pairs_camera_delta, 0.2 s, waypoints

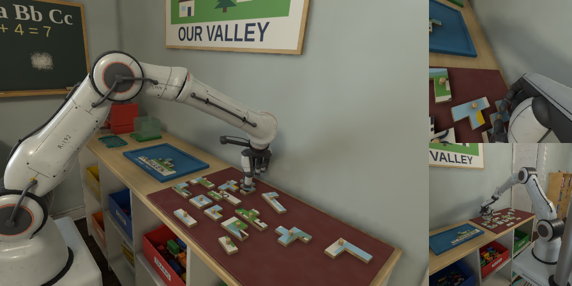R 118 152 964, -5 94 32, 10 -32 94, 7, tips 24 46 155, 25 88 157, 9 62 105, -14 57 94, -31 56 85. Base. Camera 479, 5 -94 -33

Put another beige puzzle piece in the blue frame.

position x=-1 y=+7 z=+2 rotation rx=+0.0 ry=+0.0 rz=+0.0 grip=-6 thumb thumb_x=+0 thumb_y=+5 thumb_z=+0 index index_x=+0 index_y=-5 index_z=+0 middle middle_x=+0 middle_y=+0 middle_z=+0 ring ring_x=+0 ring_y=+0 ring_z=+0 little little_x=+1 little_y=+0 little_z=-1 | base forward=+0 left=+0 turn_left=+0.0
